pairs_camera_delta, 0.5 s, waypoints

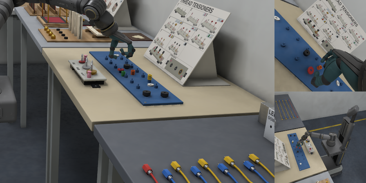R -57 -117 1669, -5 95 32, 94 -7 34, 20, tips 14 17 90, 14 62 91, 6 36 62. Base. Camera 470, 8 -95 -31

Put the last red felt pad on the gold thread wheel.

position x=-3 y=+42 z=+15 rotation rx=+0.4 ry=-0.2 rz=-0.2 grip=-1 thumb thumb_x=+0 thumb_y=+1 thumb_z=+0 index index_x=+0 index_y=-2 index_z=+0 middle middle_x=+0 middle_y=+0 middle_z=+0 | base forward=+0 left=+0 turn_left=+0.0
